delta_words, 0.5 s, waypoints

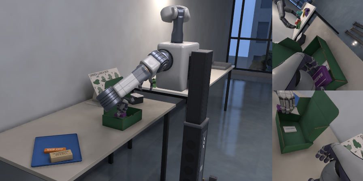R 92 528 1991, -1 100 0, -98 -1 -18, 57, tips 15 11 124, 21 83 125, 4 83 125, -13 84 122, -27 85 109. L -81 617 1672, -20 97 15, -43 5 -90, 40, tips 14 -16 124, 21 -71 125, 4 -71 125, -12 -68 121, -28 -67 110. Base. Camera 1509, 1 26 97, 100 -3 0

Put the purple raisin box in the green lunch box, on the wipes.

R right 0 tipaway 0 open 1t500500500i500499500m500500500r500499500l500500500 L down 35 away 80 cw 2 close 15t501484498i500509498m500506498r500502500l500500500 B500500500
